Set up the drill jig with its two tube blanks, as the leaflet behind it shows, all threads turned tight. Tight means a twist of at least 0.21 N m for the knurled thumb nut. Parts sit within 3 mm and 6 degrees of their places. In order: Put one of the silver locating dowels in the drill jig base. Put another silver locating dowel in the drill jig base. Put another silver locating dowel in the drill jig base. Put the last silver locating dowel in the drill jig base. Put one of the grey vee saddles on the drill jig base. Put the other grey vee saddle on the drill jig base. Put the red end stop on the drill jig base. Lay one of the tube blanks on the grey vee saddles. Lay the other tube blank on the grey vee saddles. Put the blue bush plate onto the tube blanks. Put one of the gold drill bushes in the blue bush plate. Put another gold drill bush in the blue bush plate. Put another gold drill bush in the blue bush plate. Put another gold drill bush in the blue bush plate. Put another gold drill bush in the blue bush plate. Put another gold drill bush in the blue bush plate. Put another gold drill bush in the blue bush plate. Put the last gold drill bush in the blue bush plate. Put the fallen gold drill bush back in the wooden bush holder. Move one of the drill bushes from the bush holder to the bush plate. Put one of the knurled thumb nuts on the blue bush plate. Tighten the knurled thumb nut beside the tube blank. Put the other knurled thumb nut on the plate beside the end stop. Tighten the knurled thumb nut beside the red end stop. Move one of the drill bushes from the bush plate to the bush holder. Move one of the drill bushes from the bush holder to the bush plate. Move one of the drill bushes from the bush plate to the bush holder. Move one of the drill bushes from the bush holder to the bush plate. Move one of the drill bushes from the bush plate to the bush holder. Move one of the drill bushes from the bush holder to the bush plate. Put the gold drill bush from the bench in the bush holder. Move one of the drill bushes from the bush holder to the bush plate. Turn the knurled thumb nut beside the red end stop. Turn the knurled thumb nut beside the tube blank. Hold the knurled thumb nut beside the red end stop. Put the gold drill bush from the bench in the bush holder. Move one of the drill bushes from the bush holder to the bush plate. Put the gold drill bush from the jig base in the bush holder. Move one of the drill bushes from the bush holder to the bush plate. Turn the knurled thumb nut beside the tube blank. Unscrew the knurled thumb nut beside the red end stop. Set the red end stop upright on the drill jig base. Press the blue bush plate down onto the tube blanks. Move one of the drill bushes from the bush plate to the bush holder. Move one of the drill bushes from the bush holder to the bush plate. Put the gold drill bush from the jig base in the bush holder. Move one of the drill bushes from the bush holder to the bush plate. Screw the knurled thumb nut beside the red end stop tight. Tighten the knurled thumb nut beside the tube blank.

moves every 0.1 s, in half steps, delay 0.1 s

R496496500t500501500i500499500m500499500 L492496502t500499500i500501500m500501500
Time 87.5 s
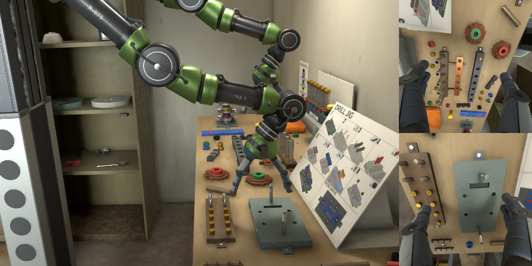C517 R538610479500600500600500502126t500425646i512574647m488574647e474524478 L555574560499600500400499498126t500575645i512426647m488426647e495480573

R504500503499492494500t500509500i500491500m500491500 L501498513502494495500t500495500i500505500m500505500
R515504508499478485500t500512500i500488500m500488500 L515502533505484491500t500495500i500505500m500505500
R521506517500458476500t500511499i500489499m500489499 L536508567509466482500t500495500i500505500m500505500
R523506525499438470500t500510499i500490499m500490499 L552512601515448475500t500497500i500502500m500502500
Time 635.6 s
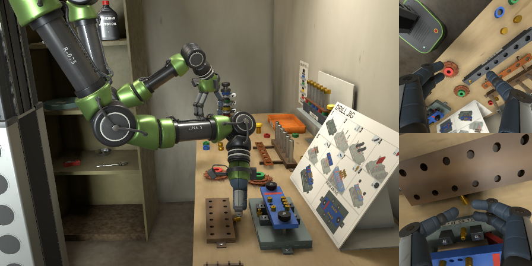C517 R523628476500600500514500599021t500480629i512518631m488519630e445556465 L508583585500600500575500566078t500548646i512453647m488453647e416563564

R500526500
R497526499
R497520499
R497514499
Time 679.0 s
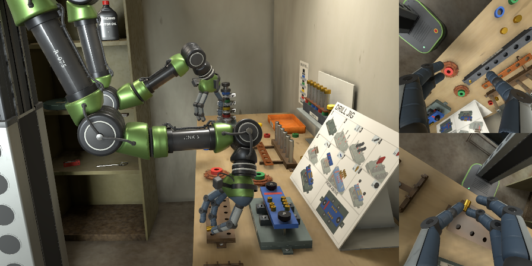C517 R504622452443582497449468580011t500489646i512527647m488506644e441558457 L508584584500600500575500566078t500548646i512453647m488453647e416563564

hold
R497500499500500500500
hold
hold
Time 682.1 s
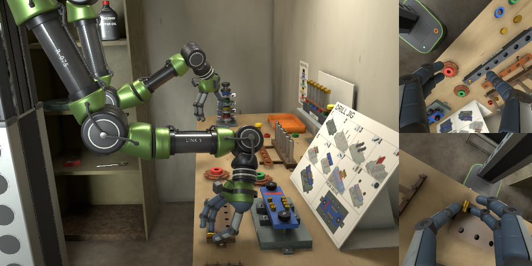C517 R504625452443582495451472583024t500481645i512527647m488516647e443558457 L508583584500600500575500566078t500548646i512453647m488453647e416563564

R506472499
R506472499
R506472499
R504480500
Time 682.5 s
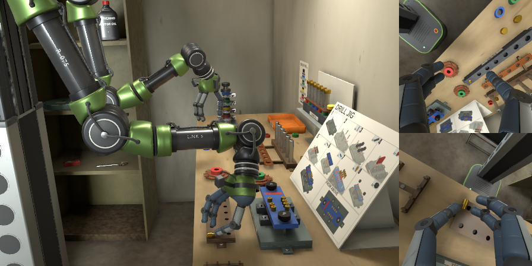C517 R505621452444582495451472583024t500481645i512527647m488516647e443557457 L508583584500600500575500566078t500548646i512453647m488453647e416563564

hold
hold
hold
hold
R511486504510510489500i500492500m500501500
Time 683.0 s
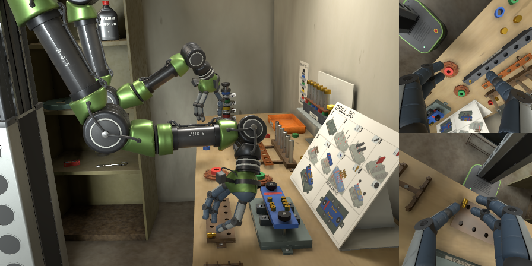C517 R506619452443582495452472583024t500481645i512527647m488516647e444557457 L508583584500600500575500566078t500548646i512453647m488453647e416563564

R526472508520522477500t500502499i500498499m500499499
R546456514530536461500t500508497i500495498m500495498
R559450521538544449500t500500501i500495500m500501500
R569452534543550440500t500498501i500497501
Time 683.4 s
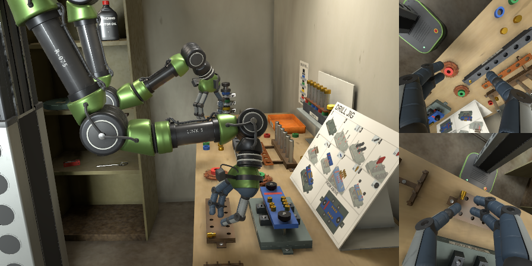C517 R510615454454588509458469585016t500485644i512522645m488514645e442558456 L508584585500600500575500566078t500548646i512453647m488453647e416563564

R568462545543554436500i500497501
R551492556541556432500i500497500
R525524561537556429500
R485552558534556427500
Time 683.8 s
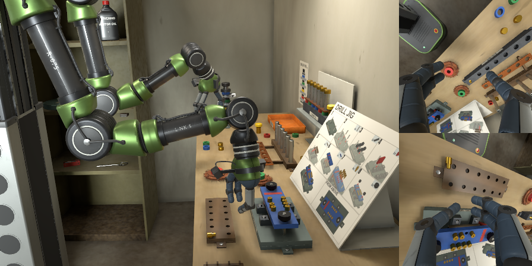C517 R521611461493593537470463588019t500482645i512518646m488517646e436560453 L508583584500600500575500566078t500548646i512453647m488453647e416563564

R449560546531556426500
R419542525528556423500
R402516502525556422500
R402484475520556420500
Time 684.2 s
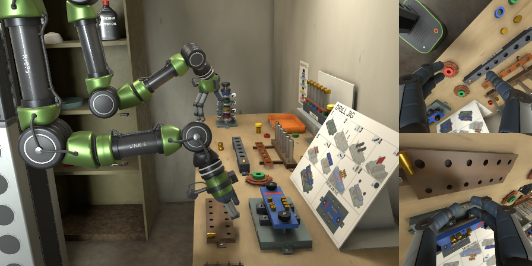C517 R516619468540580545482459589018t500482645i512518646m488517646e409563452 L508583585500600500575500566078t500548646i512453647m488453647e416563564

R413464457517554419500
R432468444513552423500
R446482437508546428500
R457508441505542436500
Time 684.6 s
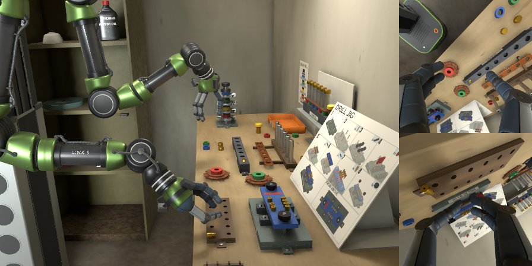C517 R505615461579552532491458590018t500482645i512518646m488517646e378557448 L508583584500600500575500566078t500548646i512453647m488453647e416563564

R465528448503538441500
R476538463503530450500
R484538475502522462500
R491526485501514473500
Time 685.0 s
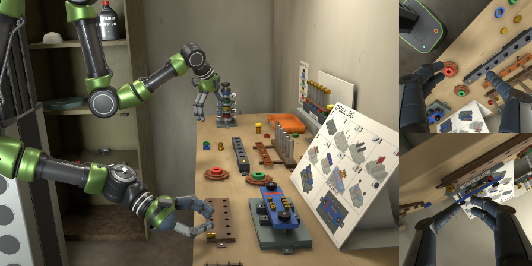C517 R500618453596526515497459591018t500482645i512518646m488517646e372554443 L508583584500600500575500566078t500548646i512453647m488453647e416563564

hold
R496506497
hold
hold
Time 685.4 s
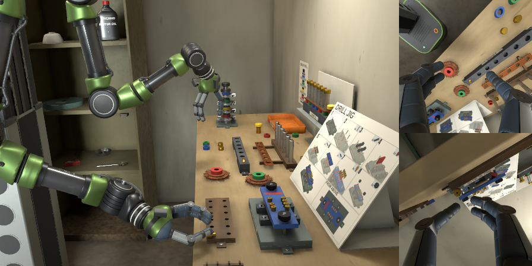C517 R499621452598517511497459591018t500482645i512518646m488517646e375556442 L508583584500600500575500566078t500548646i512453647m488453647e416563564

hold
R499500498500502500500
R499508498509510500500
R497516499518520500500
R496524502525526501500
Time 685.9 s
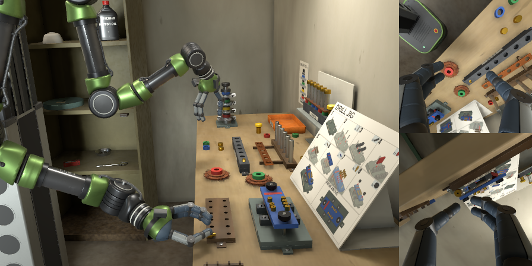C517 R499621452598517510498458591018t500482645i512518646m488517646e376556442 L508583584500600500575500566078t500548646i512453647m488453647e416563564

R496528502525528501500
R498524501519522502500
R497518499512514501500
hold
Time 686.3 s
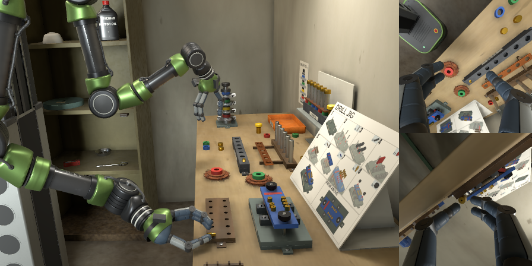C517 R499625451599517498510448584018t500482645i512518646m488517646e381557439 L508583584500600500575500566078t500548646i512453647m488453647e416563564

hold
hold
hold
Rt500504500i500496500m500496500
hold
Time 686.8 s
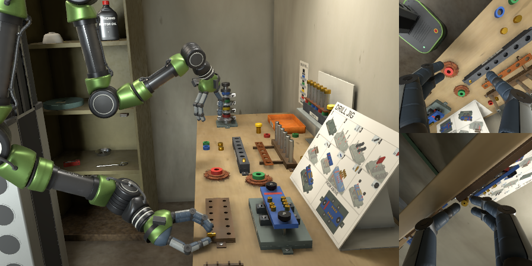C517 R499626451598517496513446583018t500482645i512517646m488517646e382558439 L508583584500600500575500566078t500548646i512453647m488453647e416563564

Rt500505500i500496500m500496500
Rt500505500i500496500m500496500
Rt500505500i500496500m500496500
Rt500505500i500499500m500496500
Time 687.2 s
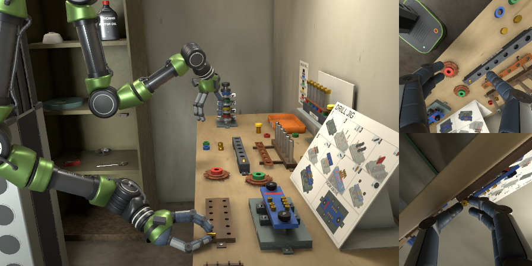C517 R499626451598517496513446583008t500488645i512513647m488512646e382558439 L508583584500600500575500566078t500548646i512453647m488453647e416563564

Rt500499500i500501500m500495500
Rm500495500
Rm500495500
Rt500504499i500497499m500500499
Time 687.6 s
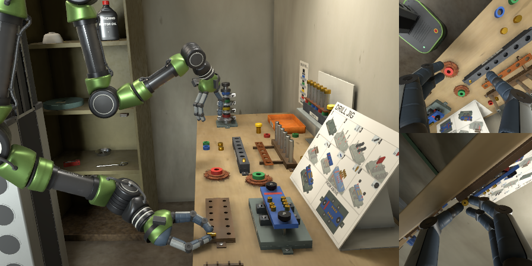C517 R499626451598517496513446583006t500488646i512514647m488507647e382558439 L508583584500600500575500566078t500548646i512453647m488453647e416563564

Rt500508497i500494498m500499498
Rt500509497i500493498m500498498
Rt500505498i500494498m500498499
Ri500493498
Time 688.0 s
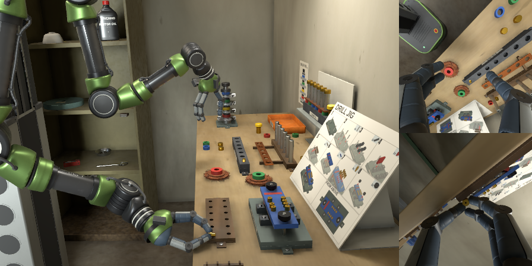C517 R499626451598517496513446583000t500492644i512514647m488505645e382558439 L508583584500600500575500566078t500548646i512453647m488453647e416563564

Ri500492497
hold
hold
R498488501t500504499
R498478501m500499500
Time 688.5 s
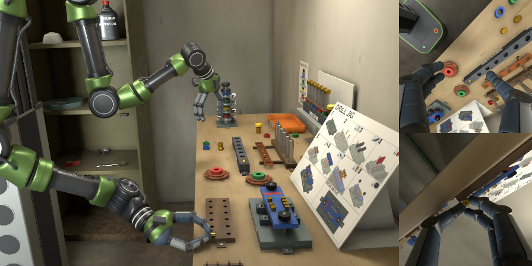C517 R499626451598517496513446583000t500492644i512513647m488504645e382558439 L508583584500600500575500566078t500548646i512453647m488453647e416563564

R498478501
Rt500505498i500492497
hold
hold
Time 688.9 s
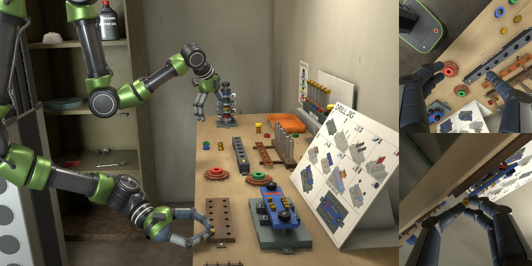C517 R499624451598517496513446583000t500492645i512513647m488504645e381557438 L508583584500600500575500566078t500548646i512453647m488453647e416563564

R497498499
hold
Ri500491497m500503501
Rm500503500
hold
Rm500503500
Rm500503500
hold
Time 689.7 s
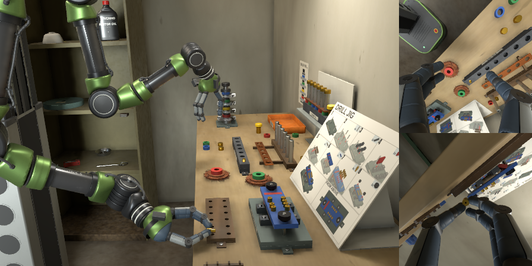C517 R499624451598517496513446583001t500492645i512513647m488508645e380557438 L508583584500600500575500566078t500548646i512453647m488453647e416563564

Rm500503500
Rm500503500
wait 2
Rm500504501
Rm500504501
Rm500504501
Rm500504501
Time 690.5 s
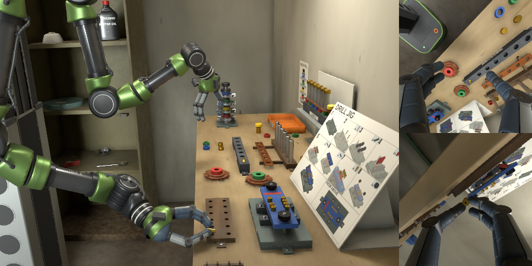C517 R499624451598517496513446583004t500492645i512513647m488513645e380557438 L508583584500600500575500566078t500548646i512453647m488453647e416563564

Rm500504500
Rm500504500
Rm500504500
hold
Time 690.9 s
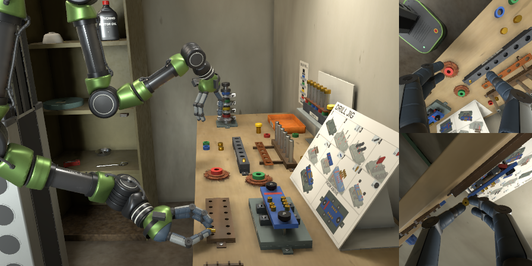C517 R499624451598517496513446583007t500492645i512513647m488518646e380557438 L508583584500600500575500566078t500548646i512453647m488453647e416563564

hold
Rm500505501
hold
Rm500505500
Rm500504500
Rm500504500
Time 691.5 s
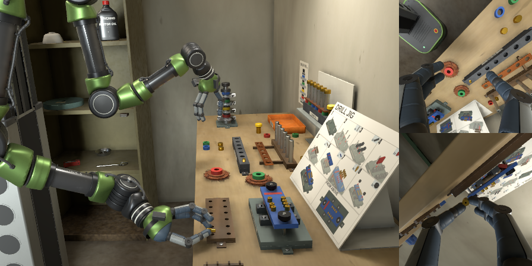C517 R499624451598517496513446583010t500492645i512513647m488524647e380557438 L508583584500600500575500566078t500548646i512453647m488453647e416563564

Rm500505500
hold
hold
hold
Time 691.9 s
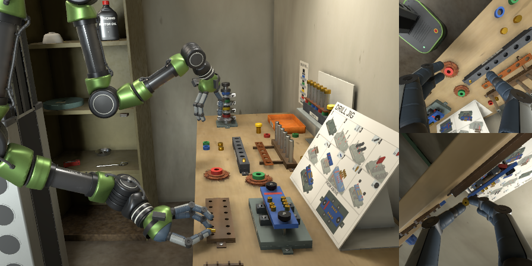C517 R499624451598517496513446583012t500492645i512513647m488529647e380557438 L508583584500600500575500566078t500548646i512453647m488453647e416563564

Rm500505500
hold
Rm500505500
hold
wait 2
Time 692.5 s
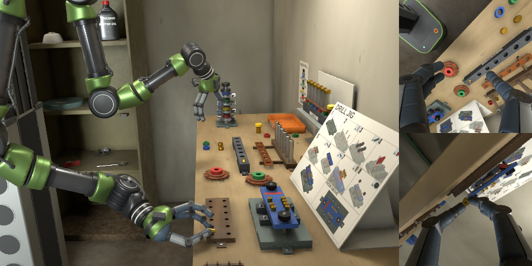C517 R499624451598517496513446583016t500492645i512513647m488536647e380557438 L508583584500600500575500566078t500548646i512453647m488453647e416563564

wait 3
R502484499500488509500
R504468500500478518500
R512456501500466529500
R517452503499458531500
R523452507498454534500
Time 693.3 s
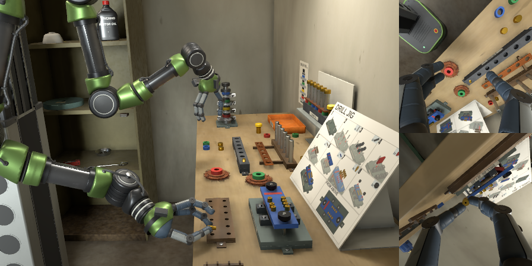C517 R500621451597525504510446584016t500492645i512513647m488536647e376555441 L508583584500600500575500566078t500548646i512453647m488453647e416563564

R530452508494450534500
R538456511490448536500
R544458514487446537500
R553462519483438543500
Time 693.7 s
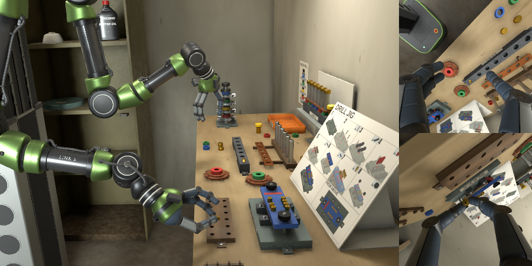C517 R504615453587543526500448586016t500492645i512513647m488536647e373555451 L508583585500600500575500566078t500548646i512453647m488453647e416563564

R558462526478430548500
R566464528473424550500
R570466531468422548500
R573470532462422547500
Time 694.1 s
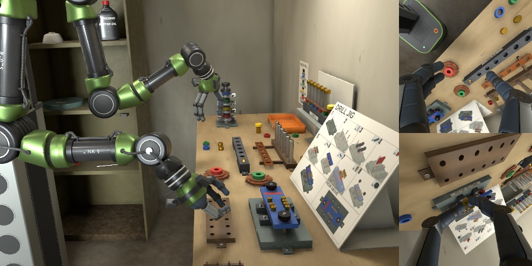C517 R512610456562564546482455588016t500492645i512513647m488536647e389560454 L508583584500600500575500566078t500548646i512453647m488453647e416563564

R573472534457422545500
R574476536453422540500
R574478536448422535500
R575482538446422530500
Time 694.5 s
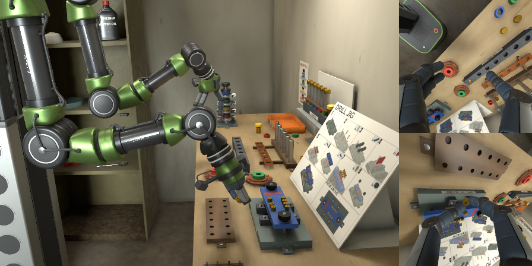C517 R523606461524585547456466583016t500492645i512513647m488536647e416563452 L508583584500600500575500566078t500548646i512453647m488453647e416563564

R574486540443424525500
R572492541442426518500
R569498538443428511500
R560504534448434507500
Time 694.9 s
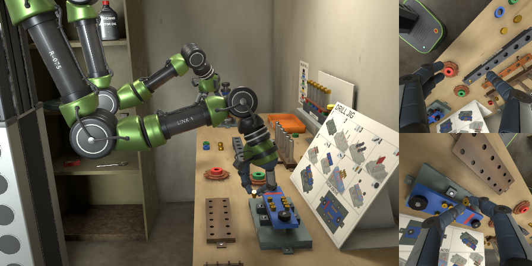C517 R534605467495597524429479567016t500492645i512513647m488536647e439559456 L508583584500600500575500566078t500548646i512453647m488453647e416563564

R549510530454442502500
R534518521467456500500
R519524513477470498500
R509520505
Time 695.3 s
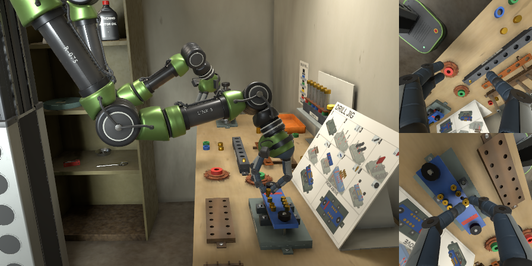C517 R542606470488599498412490547016t500492645i512513647m488536647e450554461 L508584585500600500575500566078t500548646i512453647m488453647e416563564

R501512502495492498500
hold
hold
hold
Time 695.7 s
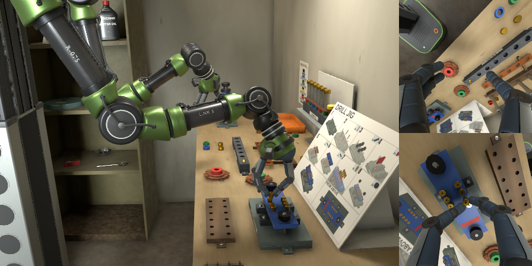C517 R544609471489599489408494538016t500492645i512513647m488536647e450554462 L508583585500600500575500566078t500548646i512453647m488453647e416563564

hold
R499510498
R498520496
R498522496
R501514497
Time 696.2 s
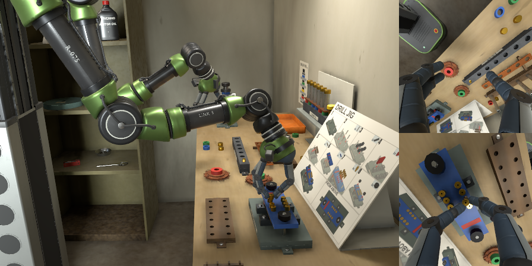C517 R544611471489599489408494538016t500492645i512513647m488536647e450554462 L508584585500600500575500566078t500548646i512453647m488453647e416563564

R497508499497500495500
R496502500496500486500
R492502502496500482500
R491500500498500481500
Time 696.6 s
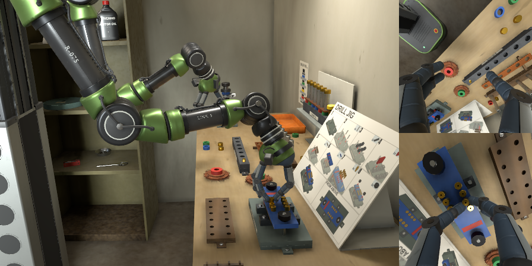C517 R544612471492599488408497538016t500492645i512513647m488536647e449554462 L508584585500600500575500566078t500548646i512453647m488453647e416563564

R494500501
R496500500
hold
hold
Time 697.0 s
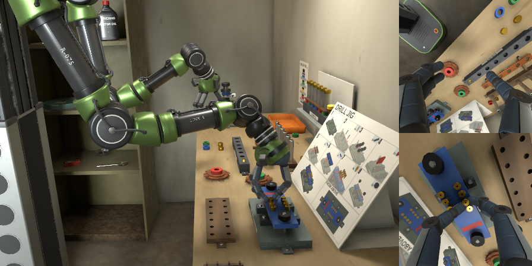C517 R544613471499599487408504538016t500492645i512513647m488536647e445556462 L508583585500600500575500566078t500548646i512453647m488453647e416563564

hold
hold
hold
Rt500495501i500503500
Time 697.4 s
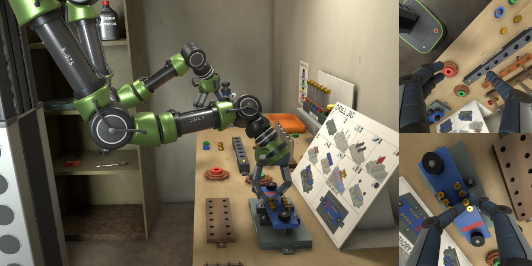C517 R544613471499599487408504538016t500492645i512513647m488536647e444556462 L508584585500600500575500566078t500548646i512453647m488453647e416563564

hold
Rt500495501
Rt500495501i500503500
Rt500499500i500503500
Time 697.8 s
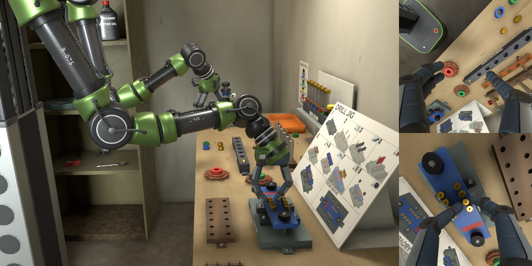C517 R544613471499599487408504538022t500487646i512516647m488536647e444556462 L508583585500600500575500566078t500548646i512453647m488453647e416563564

Rt500501500i500503500
hold
hold
Rt500501500
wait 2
R497486499
R497472499
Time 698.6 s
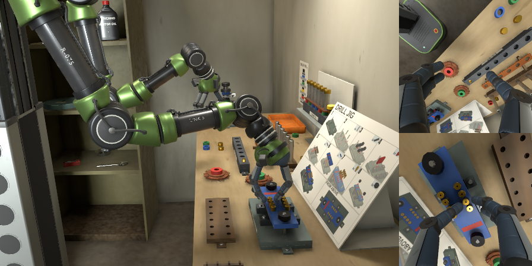C517 R544613471499599487408504538023t500487646i512519647m488536647e444556462 L508583585500600500575500566078t500548646i512453647m488453647e416563564

R497460499
R497458499
R497466499
hold
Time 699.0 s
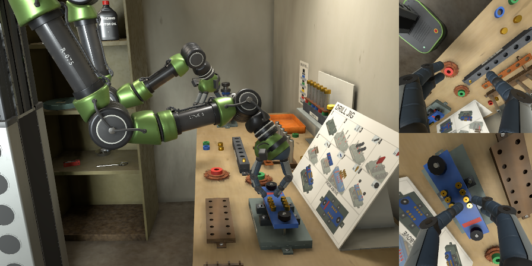C517 R544608471499599487408504538023t500487646i512519647m488536647e444557462 L508583585500600500575500566078t500548646i512453647m488453647e416563564

hold
hold
hold
R490476498t500488500i500504500m500487500
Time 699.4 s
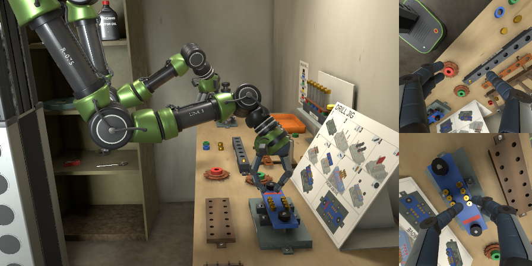C517 R544606471499599487408504538023t500487646i512519647m488536647e444556462 L508584585500600500575500566078t500548646i512453647m488453647e416563564

R479452499t500480500i500512500m500496500
R467418500t500474500i500520500m500506500
R456398501t500474500i500524500m500518500
R455394499t500482499
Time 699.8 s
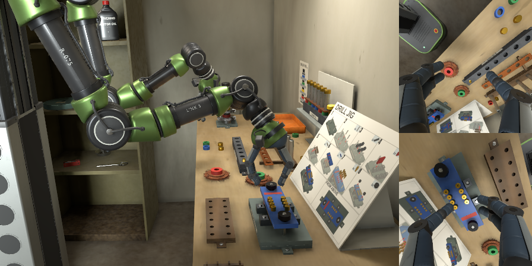C517 R542600471499599487408504538045t500469646i512530647m488532647e443557462 L508584585500600500575500566078t500548646i512453647m488453647e416563564

R457404498i500510499
R466424498
R475442499
R485464501m500501500
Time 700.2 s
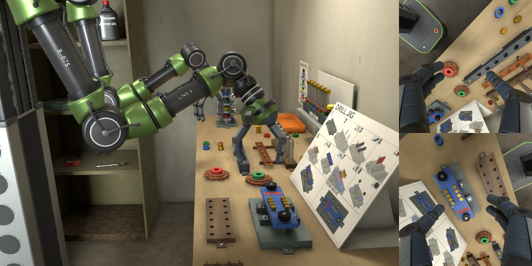C517 R535584471500599487408504538078t500451645i512547647m488547647e441558461 L508583585500600500575500566078t500548646i512453647m488453647e416563564

R491480500
hold
hold
hold
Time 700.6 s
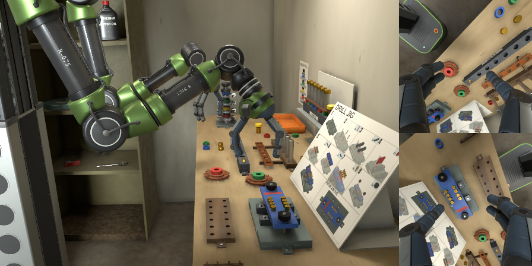C517 R534581471499599487408504538079t500451645i512547646m488547647e441558462 L508583585500600500575500566078t500548646i512453647m488453647e416563564

hold
R506500489500514500500t500509500i500491500m500492500
R513504476502532499500t500512500i500488500m500488500
R522512458504554498500t500512500i500488500m500489500
R528520447505572497500t500511500i500489500m500489500
